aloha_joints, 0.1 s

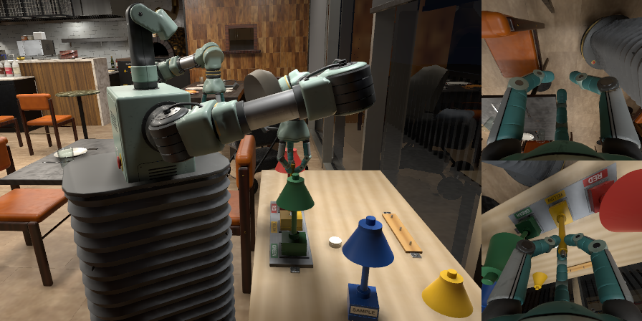R joints 109 36 -100 122 -107 100 -134, 398 -132 208, 0 0 -100, 99 13 0, 8, tips 0 -11 146, 11 7 146, -11 7 146. L joints 127 74 -103 120 -117 130 -90, 354 379 288, 0 0 -100, -2 -100 0, 29, tips 0 23 146, 20 -11 146, -19 -11 146. Torso joints 332. Base. Camera -130 -935 559, 39 86 -32, 91 -42 -3
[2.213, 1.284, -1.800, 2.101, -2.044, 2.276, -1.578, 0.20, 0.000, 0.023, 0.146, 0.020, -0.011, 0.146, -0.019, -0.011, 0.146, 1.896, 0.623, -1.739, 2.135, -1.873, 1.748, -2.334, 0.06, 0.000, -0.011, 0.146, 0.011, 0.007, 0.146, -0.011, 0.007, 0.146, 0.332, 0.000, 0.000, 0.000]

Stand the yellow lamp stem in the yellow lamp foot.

[2.213, 1.284, -1.799, 2.102, -2.044, 2.276, -1.578, 0.20, 0.000, 0.023, 0.146, 0.020, -0.011, 0.146, -0.019, -0.011, 0.146, 1.879, 0.626, -1.746, 2.145, -1.893, 1.732, -2.316, 0.00, 0.000, 0.000, 0.140, -0.004, -0.001, 0.137, 0.005, -0.001, 0.137, 0.332, 0.000, 0.000, 0.000]
